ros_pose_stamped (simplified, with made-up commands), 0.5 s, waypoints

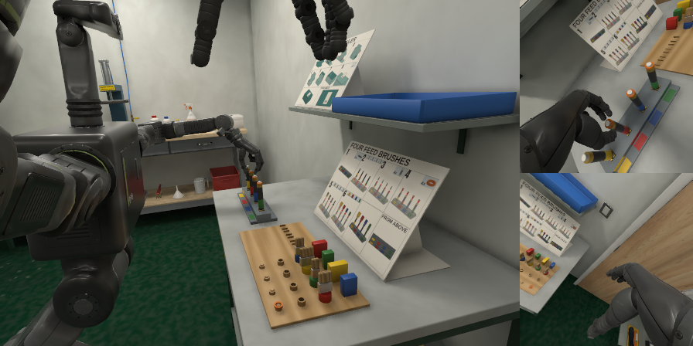R 324 -422 498, 1 0 -100, 100 -1 1, 96, tips 15 -12 123, 21 106 124, 4 106 125, -13 107 122, -28 104 102. L 443 420 146, -3 -2 -100, -91 41 2, 25, tips 15 -27 125, 23 -67 125, 6 -67 125, -10 -41 65, -22 -39 59. Base. Camera 255 -701 462, 19 94 -28, 97 -22 -7
right_pose: {position: {x: 0.3236, y: -0.4223, z: 0.4978}, orientation: {x: 0.710, y: 0.704, z: 0.004, w: 0.003}}
right_gripper: {position: 0.0960}
right_thumb: {thumb_x: 0.0150, thumb_y: -0.0120, thumb_z: 0.1231}
right_index: {index_x: 0.0211, index_y: 0.1057, index_z: 0.1242}
right_middle: {middle_x: 0.0040, middle_y: 0.1063, middle_z: 0.1253}
right_ring: {ring_x: -0.0125, ring_y: 0.1067, ring_z: 0.1216}
right_little: {little_x: -0.0281, little_y: 0.1044, little_z: 0.1022}
left_pose: {position: {x: 0.4432, y: 0.4205, z: 0.1457}, orientation: {x: 0.542, y: -0.840, z: 0.001, w: 0.018}}
left_gripper: {position: 0.0253}
left_thumb: {thumb_x: 0.0153, thumb_y: -0.0266, thumb_z: 0.1248}
left_index: {index_x: 0.0234, index_y: -0.0671, index_z: 0.1252}
left_middle: {middle_x: 0.0060, middle_y: -0.0667, middle_z: 0.1249}
left_ring: {ring_x: -0.0103, ring_y: -0.0409, ring_z: 0.0652}
left_little: {little_x: -0.0217, little_y: -0.0393, little_z: 0.0591}
base: {forward: 0.0000, left: 0.0000, turn_left: 0.000}

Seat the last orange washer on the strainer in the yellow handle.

right_pose: {position: {x: 0.3237, y: -0.4227, z: 0.4976}, orientation: {x: 0.707, y: 0.707, z: -0.001, w: 0.000}}
left_pose: {position: {x: 0.4416, y: 0.3901, z: 0.1707}, orientation: {x: 0.542, y: -0.840, z: 0.001, w: 0.017}}
left_gripper: {position: 0.0260}
left_thumb: {thumb_x: 0.0155, thumb_y: -0.0272, thumb_z: 0.1248}
left_index: {index_x: 0.0238, index_y: -0.0677, index_z: 0.1257}
left_middle: {middle_x: 0.0060, middle_y: -0.0673, middle_z: 0.1253}
left_ring: {ring_x: -0.0103, ring_y: -0.0409, ring_z: 0.0657}
left_little: {little_x: -0.0215, little_y: -0.0393, little_z: 0.0596}
base: {forward: 0.0003, left: 0.0002, turn_left: 0.000}
